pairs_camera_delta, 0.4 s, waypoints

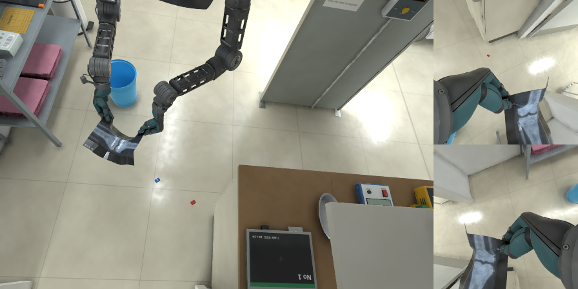R -485 -114 1134, 32 93 16, -67 10 74, 0, tips 15 40 123, 21 51 125, 6 49 125, -13 48 121. L -328 -54 1129, -88 43 20, -43 -55 -71, 0, tips 15 -40 124, 21 -50 125, 3 -50 125, -12 -47 121. Base. Camera 1910, 15 -41 -90

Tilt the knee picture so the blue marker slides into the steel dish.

R: position x=+22 y=+69 z=+48 rotation rx=+0.9 ry=-1.2 rz=-3.8 grip=+1 thumb thumb_x=+1 thumb_y=+25 thumb_z=-12 index index_x=-2 index_y=-16 index_z=-8 middle middle_x=-1 middle_y=-8 middle_z=-5 ring ring_x=+0 ring_y=-2 ring_z=-1 | L: position x=+30 y=+58 z=+57 rotation rx=+1.0 ry=-2.1 rz=-3.9 thumb thumb_x=-1 thumb_y=-26 thumb_z=-12 index index_x=-2 index_y=+20 index_z=-10 middle middle_x=+1 middle_y=+6 middle_z=-4 ring ring_x=+0 ring_y=+2 ring_z=-1 | base forward=+0 left=+0 turn_left=+0.0
